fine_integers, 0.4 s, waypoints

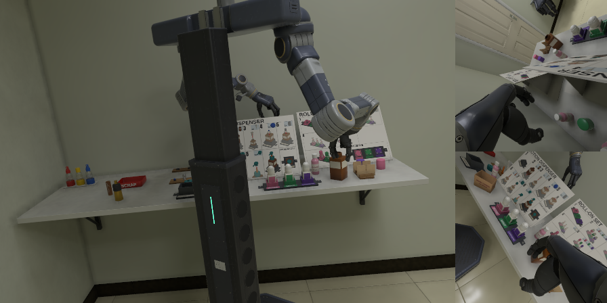R 304 -274 141, 0 0 -100, 49 87 0, 49, tips 15 15 124, 24 79 126, 7 79 125, -10 40 66, -22 39 59. L 576 187 253, 39 2 -92, -10 99 -2, 57, tips 15 -11 125, 23 -82 126, 6 -82 125, -10 -40 66, -21 -39 59. Base. Camera -987 -716 532, 77 59 -24, 58 -80 -12
30423,-27430,14110,7971,30383,33,4930,1486,1456,12433,2387,7850,12578,667,7923,12549,-980,4004,6590,-2152,3941,5941,57571,18665,25263,-1412,27393,-17,5655,1481,-1078,12469,2328,-8225,12584,628,-8242,12536,-1020,-4018,6597,-2117,-3897,5935,0,0,0

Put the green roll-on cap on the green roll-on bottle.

30438,-27445,14102,7971,30387,32,4933,1492,1466,12435,2389,7831,12576,664,7929,12545,-981,4007,6543,-2129,3944,5946,59853,23035,15204,-1785,27151,555,5639,1488,-1087,12471,2326,-8244,12584,625,-8248,12532,-1026,-4016,6586,-2152,-3881,5944,1,0,0
